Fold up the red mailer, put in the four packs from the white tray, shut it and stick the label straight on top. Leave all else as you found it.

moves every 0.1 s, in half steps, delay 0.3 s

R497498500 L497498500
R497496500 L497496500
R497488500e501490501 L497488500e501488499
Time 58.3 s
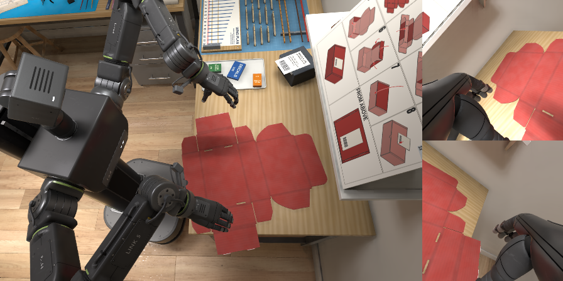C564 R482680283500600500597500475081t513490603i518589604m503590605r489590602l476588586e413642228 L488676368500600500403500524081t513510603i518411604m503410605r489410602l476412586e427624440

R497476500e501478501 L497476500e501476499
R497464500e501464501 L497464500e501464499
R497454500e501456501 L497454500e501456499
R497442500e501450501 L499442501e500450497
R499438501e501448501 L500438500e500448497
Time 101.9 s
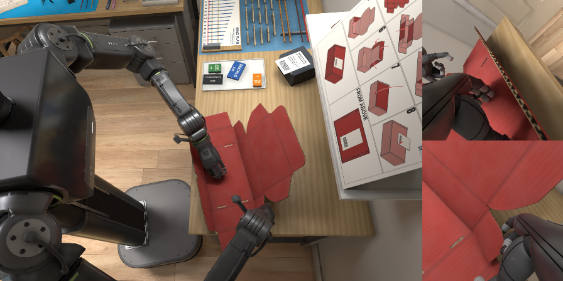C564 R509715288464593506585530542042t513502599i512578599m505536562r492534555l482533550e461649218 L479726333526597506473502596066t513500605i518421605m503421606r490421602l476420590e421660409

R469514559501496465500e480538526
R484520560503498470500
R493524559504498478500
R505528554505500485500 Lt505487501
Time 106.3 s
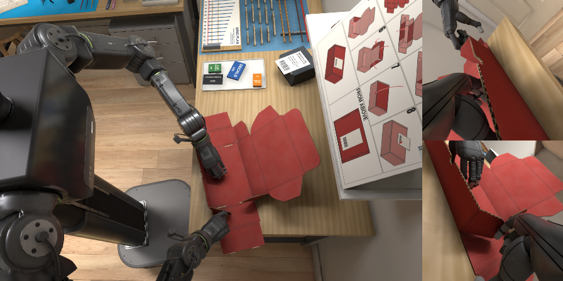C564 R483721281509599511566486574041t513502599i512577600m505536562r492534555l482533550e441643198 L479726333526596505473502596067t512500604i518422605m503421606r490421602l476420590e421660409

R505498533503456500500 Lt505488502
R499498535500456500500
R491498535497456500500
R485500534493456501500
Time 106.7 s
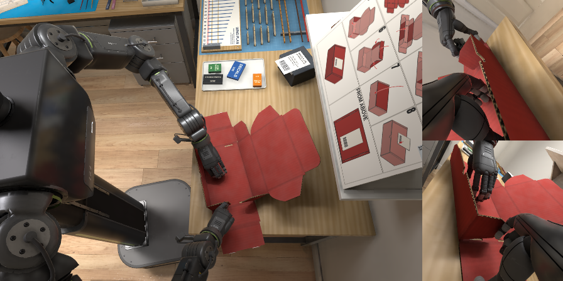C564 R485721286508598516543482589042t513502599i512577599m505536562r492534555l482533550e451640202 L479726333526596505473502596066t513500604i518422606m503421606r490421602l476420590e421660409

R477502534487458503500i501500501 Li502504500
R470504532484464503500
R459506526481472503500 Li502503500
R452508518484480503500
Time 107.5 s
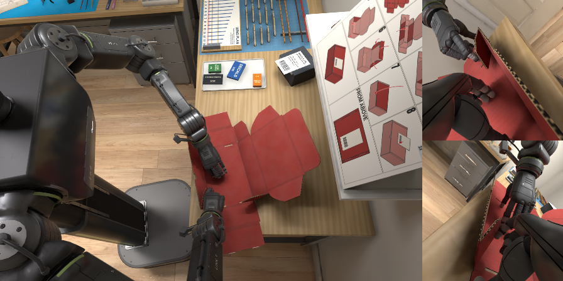C564 R476722297501600507501493600042t513502599i513577600m505536562r492534555l482533550e475626220 L479726333526596505473502596066t513500605i518422606m503421606r490421602l476420590e421660409

R526432490
R528430489 Lt505490501
R526446487
R524466484
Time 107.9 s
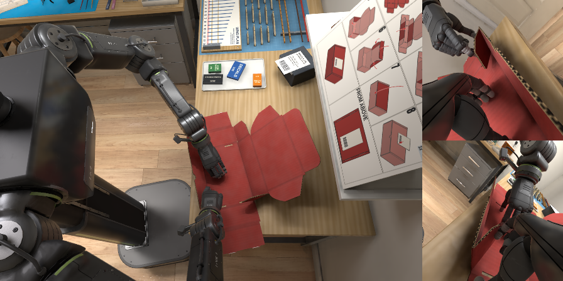C564 R477717296500600506500494600041t513502599i513576600m505536562r492534555l482533550e477622221 L479726333526596505473502596066t513500604i518422605m503421606r490421602l476420590e421660409

R522482483
R522486483501498499500
R524488479
R538498458500498500500e490488482
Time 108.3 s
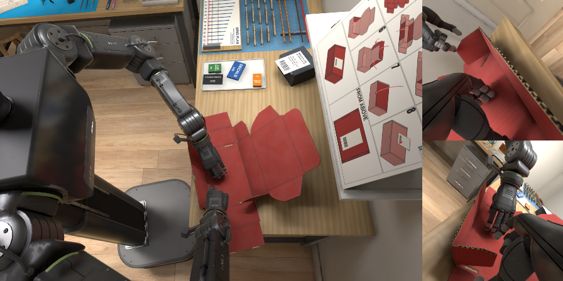C564 R481708294500600506500494600041t513502599i513576600m505536562r492534555l482533550e479610221 L479726333526596505473502596066t513500604i518422605m503421606r490421602l476420590e421660409

R557510434501496501500e472516456 Le497504497
R571526414e464536447
R575538404497496503500e462552451
R572550412e469566468
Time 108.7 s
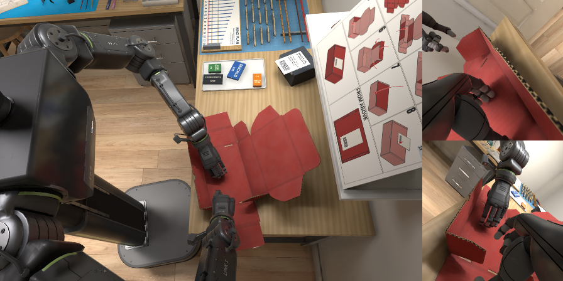C564 R487706289501600508499492600041t513502599i513576600m505536562r492534555l482533550e479606220 L479726333526596505473502596066t513500604i518421605m503421606r490421602l476420590e421660409

R564562422499498499500e475572484
R546574443e487574503
R525580468e493570517
R509562489
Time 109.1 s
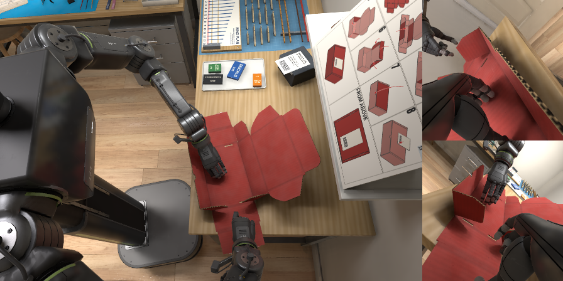C564 R500713273499600507496493600041t513502599i513576600m505536562r492534555l482533550e472614212 L479726333526596505473502596067t513500604i518422605m503421606r490421602l476420590e421660409

R501532499
R501510501
hold
hold
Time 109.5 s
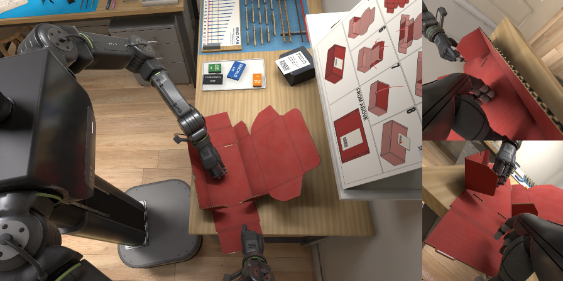C564 R505725267499600507496493600041t513502599i513576600m505536562r492534555l482533550e471626213 L479726333526597505473502596067t513500604i518422605m503421606r490421602l476420590e421661409

Rt500501498i500499498 Li503503501
Rt500505494i500496494
Ri500496494
Rt500504495i500496494
Rt500503497i500496497
Rt500503498i500498500
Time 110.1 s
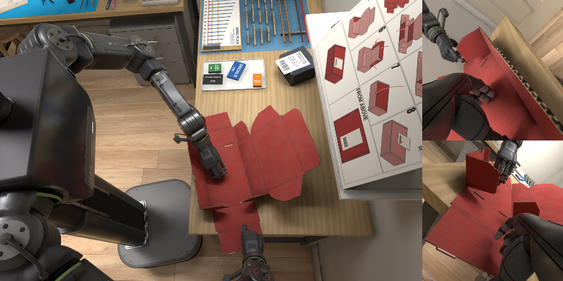C564 R505726267500600507496493600038t513504597i513574597m505536562r492534555l482533550e471627214 L479726333526596505473502596066t513500604i518422605m503421606r490421602l476420590e421661409

Rt501508498i501494500m500500499r500500499l500500499 Li502502501
Rt500501500i500500499m500500501r500500501l500499500
Rt500506499i501493498m500500499r500500499l500500499
Rt500498500i500502500m500500501r500500501l500500501
hold
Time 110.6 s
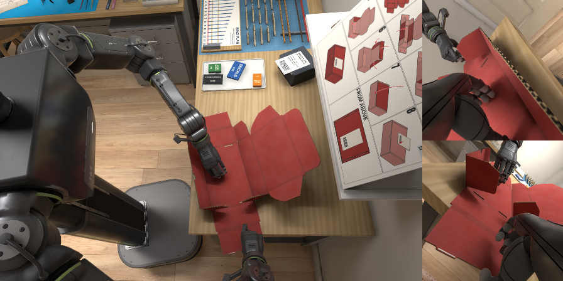C564 R505726267500600507496493600028t513511591i513568592m505537562r492534555l482533550e471627214 L479726333526596505473502596066t513500604i518422606m503421606r490421602l476420590e421661409

R499508501503500500500 Lt505491501i502502500
R500518503507500502500
R500526503510500502500
R501526504511500501500
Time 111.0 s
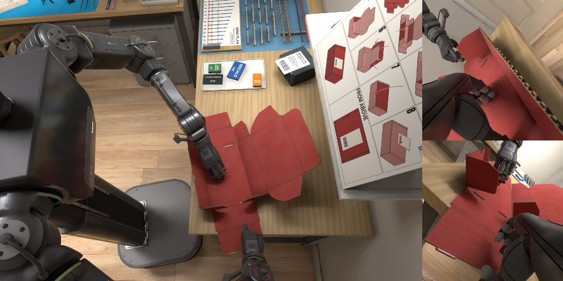C564 R505726268500600507496493600026t513513591i513566592m505536563r492534556l482533550e471627214 L479726333526596505473502596066t513500605i518422606m503421606r490421602l476420590e421661409

R500520506
R497510508 Li503502500
R496504511
R495502512501500499500
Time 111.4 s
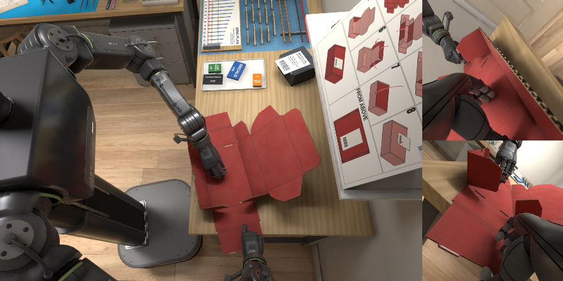C564 R505730268499599512496488599028t513511591i513568592m505536563r492534556l482533550e470632215 L479726333526596505473502596066t513500605i518422606m503421606r490421602l476420590e421661409

R496500511507500499500
R498496507517500501500i499502501 Li502501500
R498492504524500500500
R500488503527500500500
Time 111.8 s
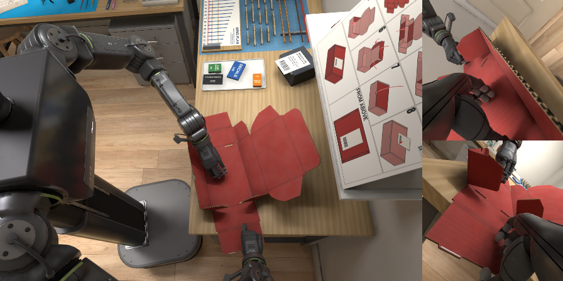C564 R505731269500599514496486599028t513511591i513566591m505536563r492534556l482533550e469634216 L479726333526596505473502596067t513500605i518422605m503421606r490421602l476420590e421661409

R499486501530500500500t500502499
R497484503531500502500i500499500
R497482503530500500500t500503499 Lt505490501i503501501
R498482504528500502500
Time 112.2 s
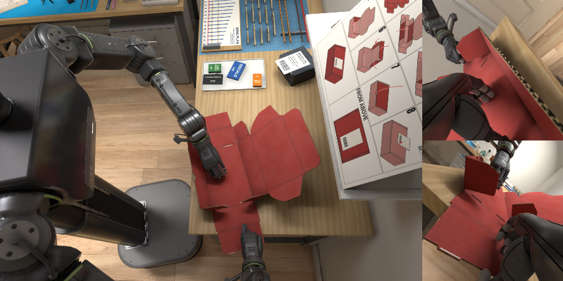C564 R505730270499596526496474596030t513510591i513568592m505536563r492534556l482533550e466637214 L479726333526596506473502596067t513501604i518422605m503421606r490421602l476420590e421661409

R498480504525500502500
R498482507523500501500
R498486507517500501500 Li503500501
Rt501503499
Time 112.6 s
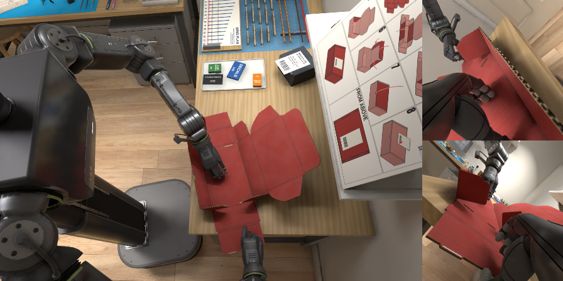C564 R504726270499590543497457590029t512510591i513567592m505536563r492534556l482533550e464642214 L479726333526596505473502596067t513501605i518422605m503421606r490421602l476420590e421661409

hold
hold
R496488514
R496476520 Li503499500
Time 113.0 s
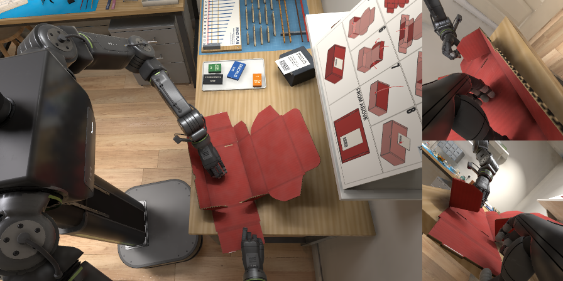C564 R504724270498585552497448585028t512511590i513567592m505536563r492534556l482533550e463644215 L479726333526596505473502596067t513501605i518422606m503421606r490421602l476420590e421660409

R496468522t502501500
R494468524
R494470524 Li503498500
R494472524 Lt505490501
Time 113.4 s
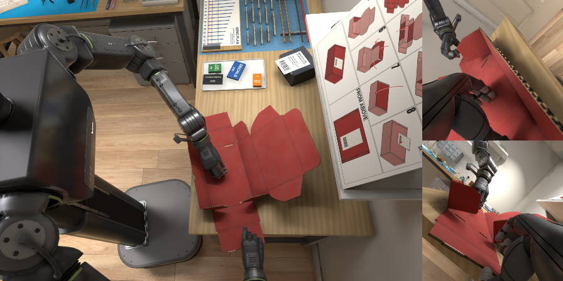C564 R504722270498585553497447585028t513512590i513567592m505536563r492534556l482533550e462642213 L479726333526596505473503596067t513501604i518422606m503421606r490421602l476420590e421660409

R494474527
R496478525t499500500
R496484520
R499492508t499499500
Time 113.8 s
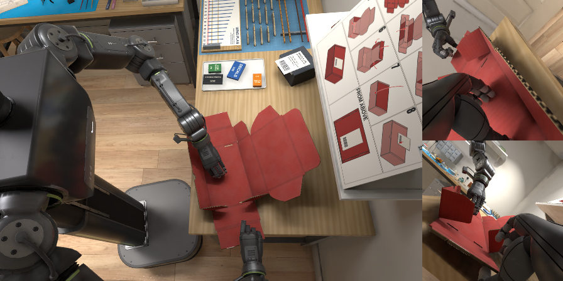C564 R503716274498585553497447585027t514512590i513567592m505536563r492534556l482533550e462639211 L479726333526596505473502596066t513500605i518421606m503421606r490421602l476420590e421661409

R504498489501500499500 Lt504491501i502500500
R507502472 Li502500499
R508504461503500500500t499500500 Lt504492501
R507502459503500500500
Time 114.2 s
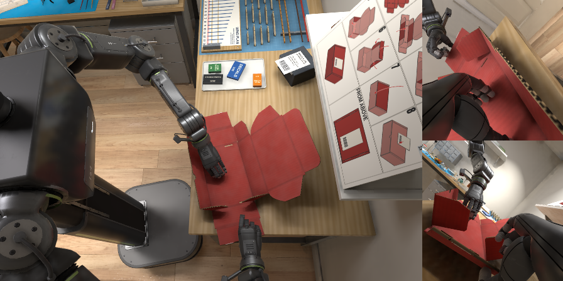C564 R503713278498585553497447585028t513512590i513567592m505536563r492534556l482533550e462637209 L479726333526596505473502596066t513499605i518421606m503421606r490421602l476420590e421661409

R505502472
R502500487
hold
hold
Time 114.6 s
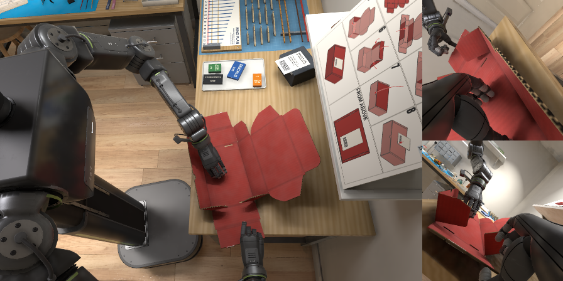C564 R504714272498584554497446584028t513511591i513567592m505536563r492534556l482533550e461637209 L479726333526597506473501596067t512500605i518421605m503421606r490421602l476420590e421661409

Li503500501
Rt501499503i500503504
Rt503493509i499509510
Rt501486513i499517512 Lt505492501
Rt499482509i500515508
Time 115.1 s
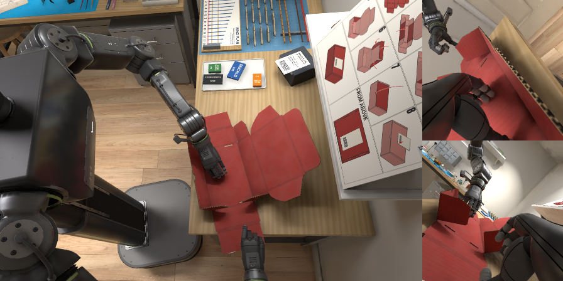C564 R504714270498584554497446584028t513511591i513567592m505536563r492534556l482533550e461637209 L479726333526596506473501596066t512500605i518421605m503421606r490421602l476420590e421661409

Rt499487503i501510501
Rt499494500
Rt499497499 Lt505493501
hold
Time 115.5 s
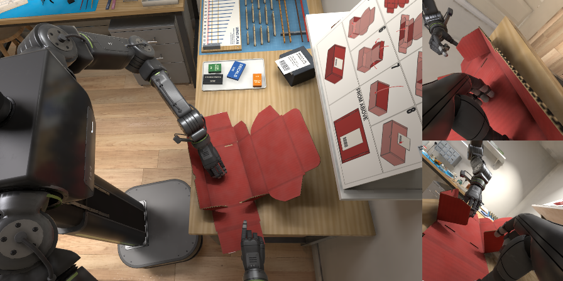C564 R504714270498584554497446584055t514494604i512587604m505536563r492534556l482533550e461637209 L479726333526596506473502596066t513500605i518421605m503421606r490421602l476420590e421661409

hold
Rt500499500 Lt505493500i502500501
hold
Re492510499
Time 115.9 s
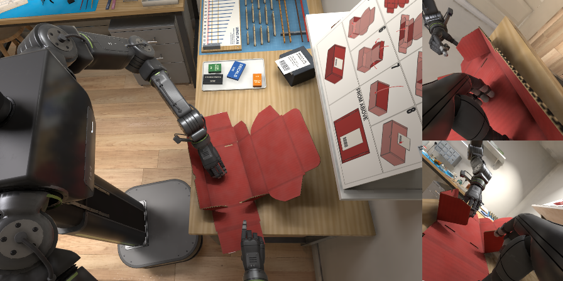C564 R504714270498584554497446584058t512490603i513586605m505536563r492534556l482533550e461637209 L479726333526596506473502596066t513500605i518421605m503421606r490421602l476420590e421661409

Re480522496
Re469534495
Re466538495
Re465540499 Li503500500
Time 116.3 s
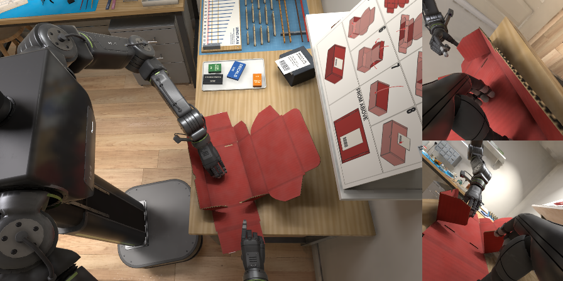C564 R504714270498584554497446584059t512489603i513586605m505536563r492534556l482533550e461638209 L479726333526596505473502596066t513500604i518421606m503421606r490421602l476420590e421660409

Re467540502
Re466540506
Re468542509 Lt505493501i503500499
Re467544514
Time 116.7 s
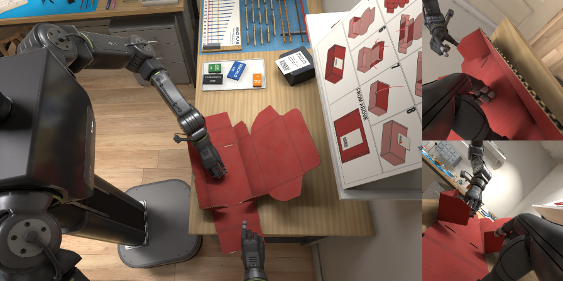C564 R504714270498584554496446584059t513489603i513586605m505536563r492534556l482533550e455644208 L479726333526596505473503596066t513500604i518421606m503421606r490421602l476420590e421660409

R500504500e471544518
R503512500503500500500e481538524
R501524501506500500500e495530528 Lt505492502
R503530500508500501500 Lt505491502i502500501
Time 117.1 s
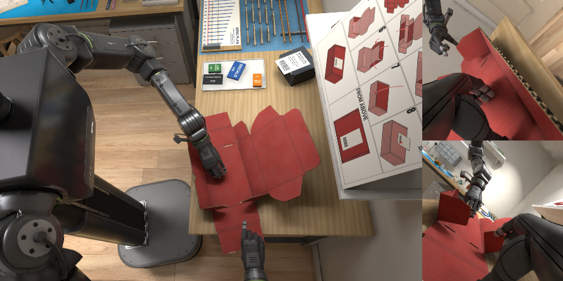C564 R504714270498584554497446584059t513489603i513586605m505536563r492534556l482533550e449651209 L479726333526596506473502596067t513500604i518421605m503421606r490421602l476420590e421660409

R501528501508502501500 L497520503500500500500
R498518513507502499500 L497520503
R494508524506500500500
R494498529506500500500
